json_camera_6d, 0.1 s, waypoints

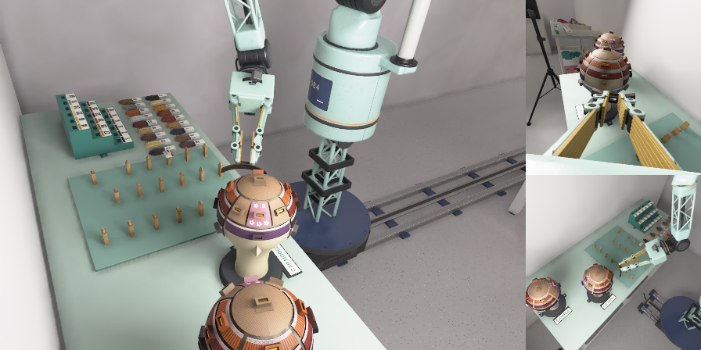R -44 -45 1005, -6 89 -45, -100 -9 -3, 22. Camera 788, 8 -80 -59
{"arm": {"position": [-0.044, -0.045, 1.005], "rotation": [0.069, -0.442, -0.895, -0.996, -0.086, -0.034], "gripper": 0.022}}

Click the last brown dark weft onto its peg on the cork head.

{"arm": {"position": [-0.020, -0.027, 0.996], "rotation": [0.088, -0.603, -0.793, -0.996, -0.051, -0.072], "gripper": 0.000}}
